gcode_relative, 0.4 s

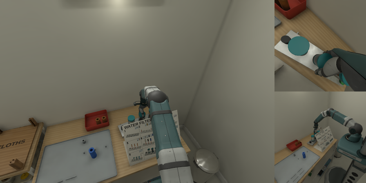R 636 -111 126, -60 3 -80, 80 -4 -60, 72, tips 14 41 125, 24 127 113, 5 128 119. Base. Camera 22 146 940, 74 -25 -62, -32 -95 0

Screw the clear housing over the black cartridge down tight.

G91 G1 X15.7 Y23.3 Z0.4 A-0.1 B0.1 C-50.1 S56.9
